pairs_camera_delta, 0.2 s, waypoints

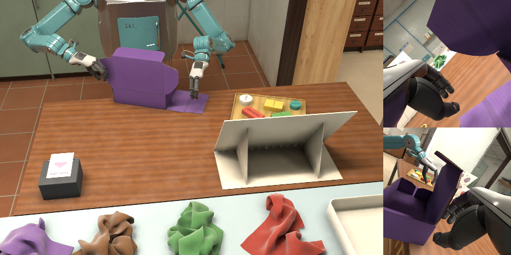R -376 -211 1689, 46 69 56, 76 2 -65, 30, tips 16 24 125, 21 69 125, 4 70 125. L 12 -134 1657, -4 95 31, 13 -31 94, 20, tips 15 -30 124, 21 -64 126, 4 -64 125. Base. Camera 1866, 0 -77 -63

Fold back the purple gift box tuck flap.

R: position x=+2 y=-9 z=+13 rotation rx=-5.7 ry=-7.6 rz=-0.3 grip=+1 thumb thumb_x=+0 thumb_y=+0 thumb_z=+0 index index_x=+0 index_y=+0 index_z=+0 middle middle_x=+0 middle_y=-1 middle_z=+0 | L: position x=+10 y=+33 z=-13 rotation rx=-2.4 ry=-6.5 rz=-5.1 grip=+1 thumb thumb_x=+0 thumb_y=+1 thumb_z=+1 index index_x=+0 index_y=+0 index_z=+0 middle middle_x=+0 middle_y=+0 middle_z=+0
